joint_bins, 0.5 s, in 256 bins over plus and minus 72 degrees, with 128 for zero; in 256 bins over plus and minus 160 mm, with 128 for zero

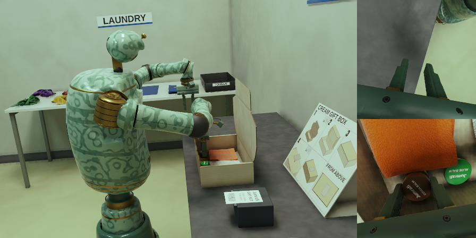R joints 79 -6 -89 82 108 -110 123, 395 103 45, 0 -1 -100, 0 -100 1, 48. L joints 105 82 -88 129 138 -119 -2, 348 353 198, 0 -1 -100, -100 0 0, 30. Torso joints 337. Base. Camera 300 -1398 638, -1 96 -27, 100 -2 -8

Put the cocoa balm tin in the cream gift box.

127 128 128 127 127 129 127 97 128 128 128 128 128 128 128 69 128 128 128 128
